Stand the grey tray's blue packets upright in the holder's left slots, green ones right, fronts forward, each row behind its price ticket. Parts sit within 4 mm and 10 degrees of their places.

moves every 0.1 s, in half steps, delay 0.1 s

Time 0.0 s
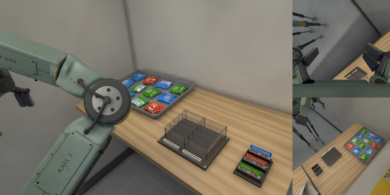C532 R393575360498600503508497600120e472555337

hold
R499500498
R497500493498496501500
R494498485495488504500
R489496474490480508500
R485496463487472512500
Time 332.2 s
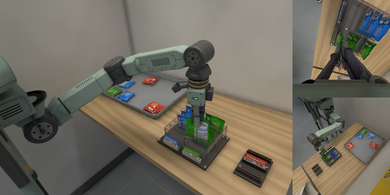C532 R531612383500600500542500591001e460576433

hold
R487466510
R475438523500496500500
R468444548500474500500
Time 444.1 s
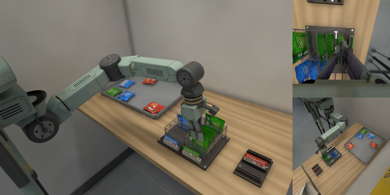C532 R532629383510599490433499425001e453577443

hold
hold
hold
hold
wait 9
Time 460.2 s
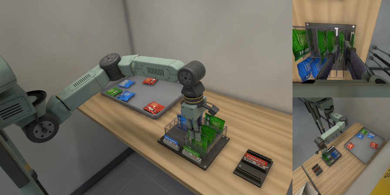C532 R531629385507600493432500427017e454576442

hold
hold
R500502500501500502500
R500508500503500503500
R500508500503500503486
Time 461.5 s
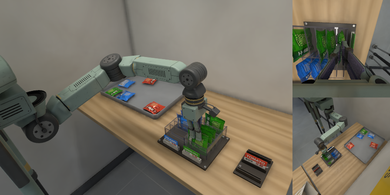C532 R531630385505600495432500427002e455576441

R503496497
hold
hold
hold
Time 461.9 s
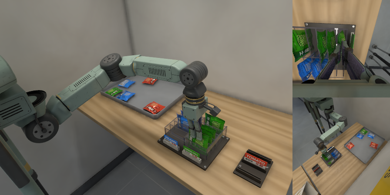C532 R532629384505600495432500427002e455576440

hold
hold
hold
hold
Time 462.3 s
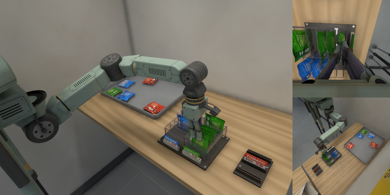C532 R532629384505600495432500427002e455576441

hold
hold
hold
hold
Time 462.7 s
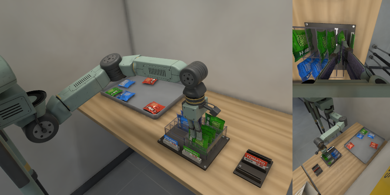C532 R532629384505600495432500427002e455576441

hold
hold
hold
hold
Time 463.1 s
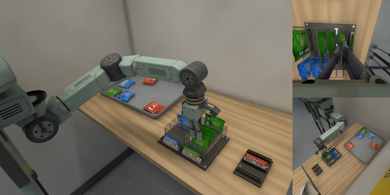C532 R532629384505600495432500427002e455576441

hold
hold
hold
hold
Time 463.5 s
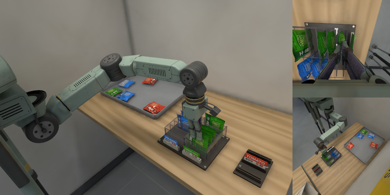C532 R532629384505600495432500427002e455576441

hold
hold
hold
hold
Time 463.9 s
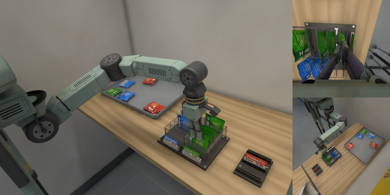C532 R532629384505600495432500427002e455576441

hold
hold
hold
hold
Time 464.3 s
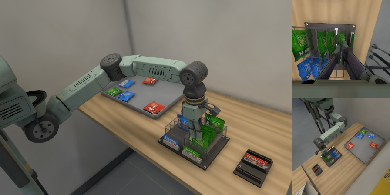C532 R532629384505600495432500427002e455576441

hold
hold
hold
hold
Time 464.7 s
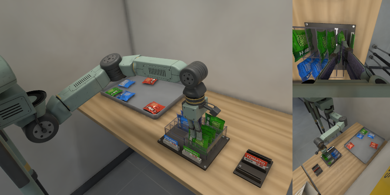C532 R532629384505600495432500427002e455576441

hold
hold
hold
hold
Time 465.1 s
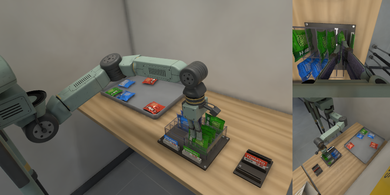C532 R532629384505600495432500427002e455576441

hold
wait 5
R500502500
R500504500
R500504500
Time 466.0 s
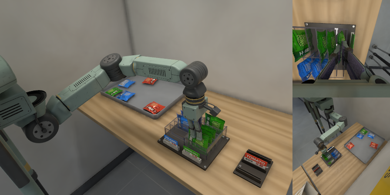C532 R532629384505600495432500427002e455576441

hold
R500502500
R500502500500500500517
hold
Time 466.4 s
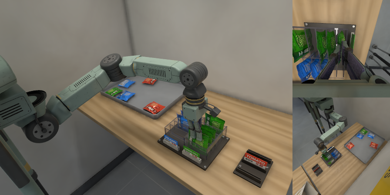C532 R532630384505600495432500427002e455576441

hold
hold
hold
hold
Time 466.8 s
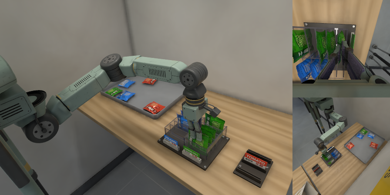C532 R532630384505600495432500427006e455576441

hold
hold
hold
hold
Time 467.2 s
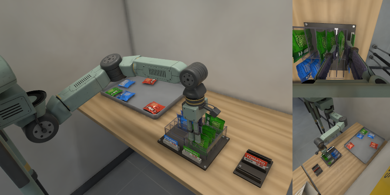C532 R532630384505600495432500427023e455576441

hold
hold
hold
hold
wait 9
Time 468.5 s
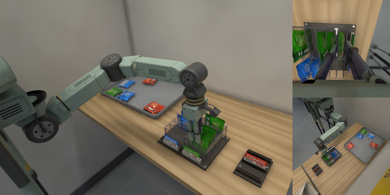C532 R532630384505600495432500427023e455576441

R500482500
R500464500
R500456500
R495458504
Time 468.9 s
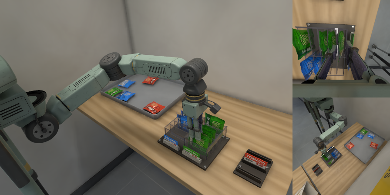C532 R532625384506600495432500427023e455575440

R470466534
R444478568500500500540
R426484588500506500540
R424488589501514502540
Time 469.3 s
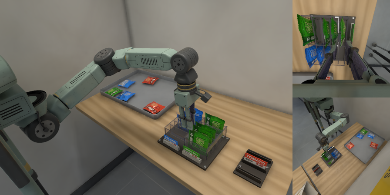C532 R524619394506600495432500427025e449571446

R426492588503524501540
R426496588503532501540
R424500589503536501540
R423502587503536501540
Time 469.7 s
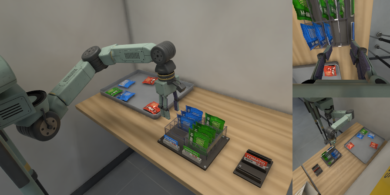C532 R509618412505600495420502441057e431571460

R425504587503536501534
R426504588503536501500
R426506588503536503500
R426506588503536501500
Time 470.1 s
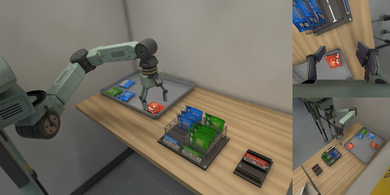C532 R493618431505600496407503463093e413575470

R426506588503536501500e409514520
R425504591503536501500e403500511
R424504589503536503500e410504507
R425504587503534501500e411498499
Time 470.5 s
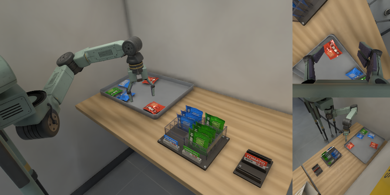C532 R478619450503600497401503489096e393578475

R427504586503534501500e413492494
R427502586503534501500e421496491
R426504588503536501500e422488484
R426506588503536501500e429494484
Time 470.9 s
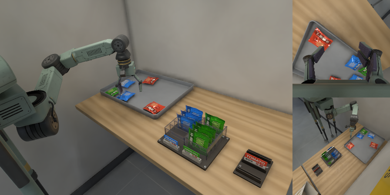C532 R460620470502600498401503517096e370578474

R424502589503536501500
R425504587503536501500e445504486
R428504588503536501500e449488480
R426504588503536501500e456496483
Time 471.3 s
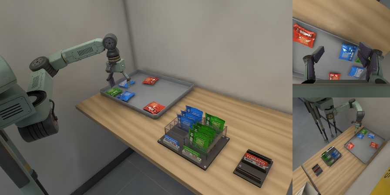C532 R447621487502600498408502539096e360579471

R426504588503536501500
R426506588503536501500
R427510586503536501500
R430520583503532501500
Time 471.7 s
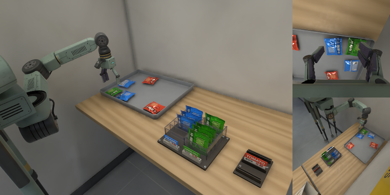C532 R429622508501600499423501564096e350581468

R445548566501520502500
R461574548501508502500
R482582525
R496570506
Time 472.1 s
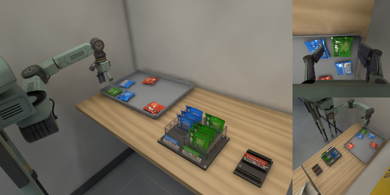C532 R421633518500600499429501571096e347587468

R502542499
hold
hold
hold
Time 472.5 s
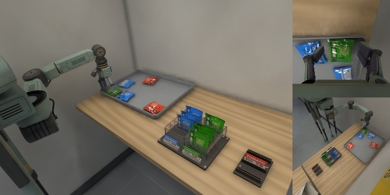C532 R420640519500600499429500571096e346592468

hold
R501516497502502499500
R501532497
R499534498
R500526500
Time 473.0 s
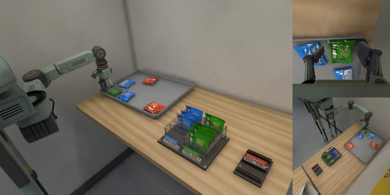C532 R421643518500600500430500571096e346593468

R500522500
R500522500
R500518500
R500512500
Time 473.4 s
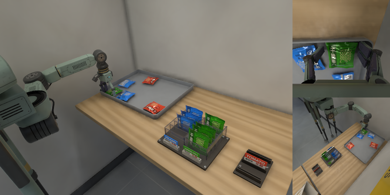C532 R421649518500600500430500571096e345596468

hold
hold
R500500500500500500461
hold
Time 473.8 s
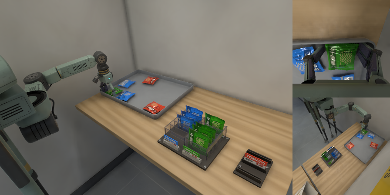C532 R421650518500600500430500571096e345596468

hold
hold
hold
hold
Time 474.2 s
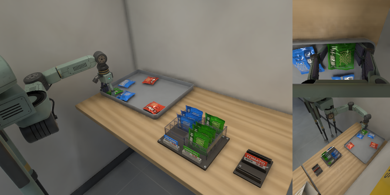C532 R421650518500600500430500571072e345596468

hold
hold
hold
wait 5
R500496500
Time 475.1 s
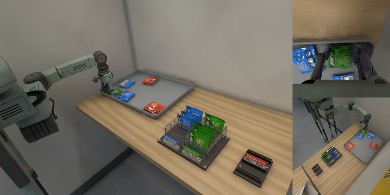C532 R421650518500600500430500571057e345596468

R500486500
R500468500
R500454500
R500444500
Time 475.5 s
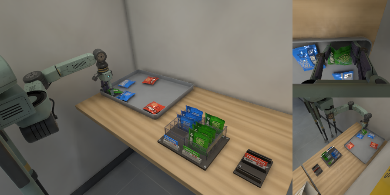C532 R421645518500600500430500571057e345595468

R500446500
R500464500
hold
hold
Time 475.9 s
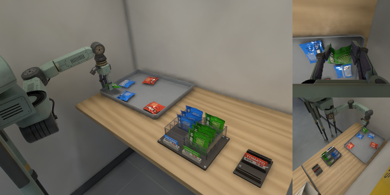C532 R421636518500600500430500571057e346589468

hold
R500500500
hold
hold
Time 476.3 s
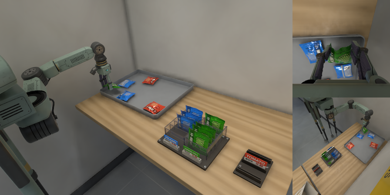C532 R421636518500600500430500571057e346589468

hold
hold
hold
hold
hold
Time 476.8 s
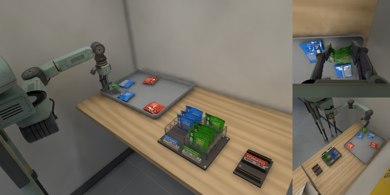C532 R421636518500600500430500571057e346589468

hold
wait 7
R525478471500472500500
R550456438500444500500
R565444422504430494500
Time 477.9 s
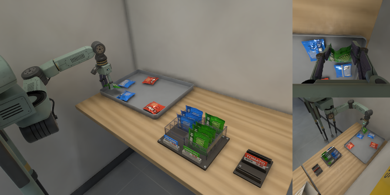C532 R424634514500600500421500561057e347588468

R564446424506428489500
R563452422510428483500
R566460419511430478500
R567468416509430475500
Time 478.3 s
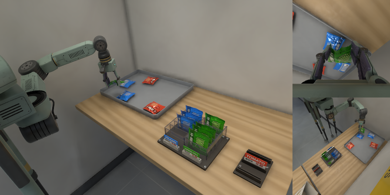C532 R437623498507599509401506515057e348580467

R569476416508430471500
R569484414507430469500
R570488411504430466500
R570492411500434463500e527472502
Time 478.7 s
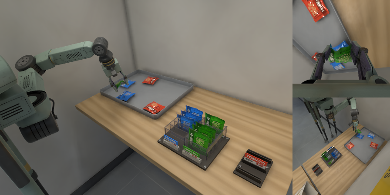C532 R451618480520595522410527466057e349573465

R569492414498436462500e542498518
R570492411497434460500e557498522
R568492412496436458500e573498524
R568492412493438455500e586500525
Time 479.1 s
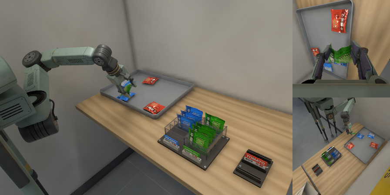C532 R466617461533588534445547431057e358570468

R568492412490440454500e600496522
R570492411489442451500e620506520
R569492414489444451500e631500509
R568492412485446448500e636486494
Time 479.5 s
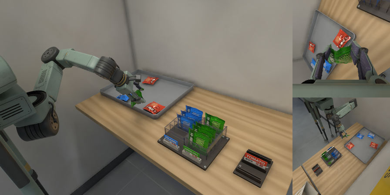C532 R482615440546576546502550414057e386569472

R568492412483448447500
R566490413482450445500
R569490414481452443500
R568492412478456442500
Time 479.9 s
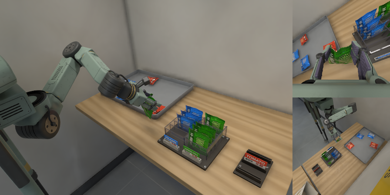C532 R494613424554565554545533417057e408565468

R568492412479460444500
R570494413489472453500
R570500422501486465500
R560512456508496477500
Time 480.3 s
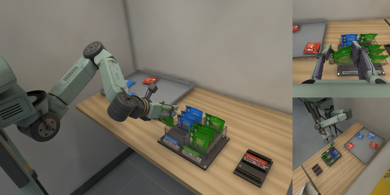C532 R508612406561550562570503429057e437565453

R547522489509500485500
R526520507506502493500
hold
hold
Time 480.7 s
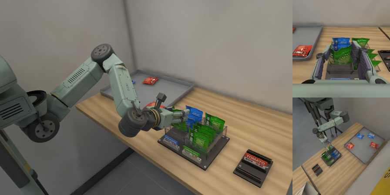C532 R517615402564541565571500430057e447566444

hold
R501500502500500500500
hold
R500500500
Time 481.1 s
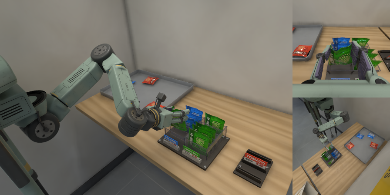C532 R517615403564541565571500430057e447566445

hold
hold
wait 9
R500510500
R501522497501500502500
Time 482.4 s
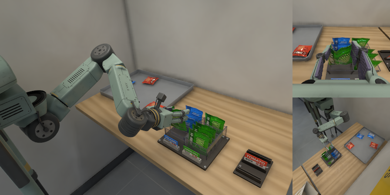C532 R516615403564541565571500430057e447566445

R501528497502502504500
R501528497
R497530499501500502500
R497534497
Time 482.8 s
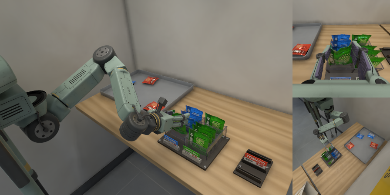C532 R517620402564541565570502429057e449568444

R495538498
R494536500497500499500
R494528502497498497500
R494518502497498499513
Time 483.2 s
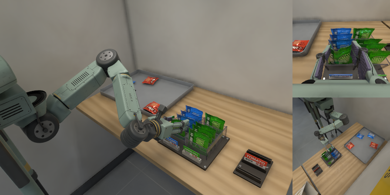C532 R516628402564541565571501429057e451573444

R494508502
R495502504500500500528
R497500503
R499500503503500501500
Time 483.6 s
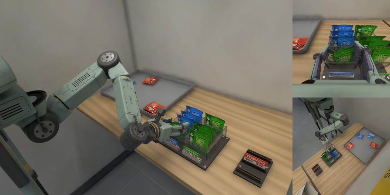C532 R515630402564542565571500430071e451574444

hold
hold
hold
hold
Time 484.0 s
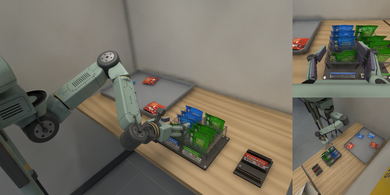C532 R515630403564541565571501430086e451574444

hold
hold
hold
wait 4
R489496489
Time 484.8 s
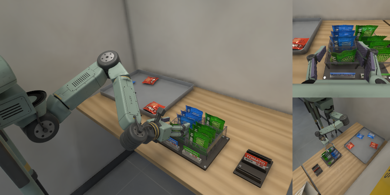C532 R515630403564541565571501430086e451574444

R480490478
R476488473e507476480
R478488477498500501500e502462478
R482484483487500512500e487470499
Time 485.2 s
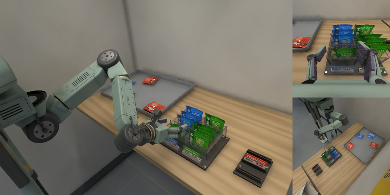C532 R511628399564541565571501429086e452572442

R489480489477500522500
R493478494472500527500
R495478493473502530500
R496478495484514539500
